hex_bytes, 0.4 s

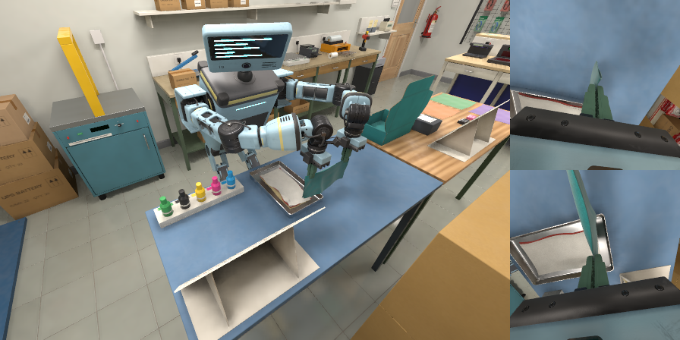R 218 582 690, -1 100 1, 53 1 -85, 2. L 384 583 796, 0 100 -1, 55 0 -84, 2. Base. Camera 740, 0 63 78, 100 1 0

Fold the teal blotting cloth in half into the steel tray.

800800800800800800F86800800800800800800F8B7C6752801
